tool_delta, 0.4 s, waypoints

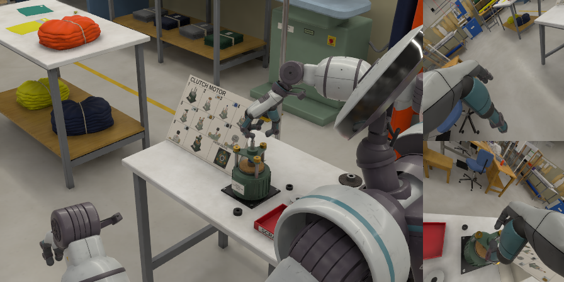R 166 916 1636, 2 100 1, -99 2 -17, 20, tips 24 30 133, 25 86 135, 9 55 92. L -349 923 982, 0 100 0, 69 0 -73, 119, tips 21 14 152, 30 -130 154, 6 -130 154. Base. Camera 1924, 0 49 87, 100 0 0

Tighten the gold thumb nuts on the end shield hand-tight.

R520513502499500425499t500500500i500501500m500499500 B500500500
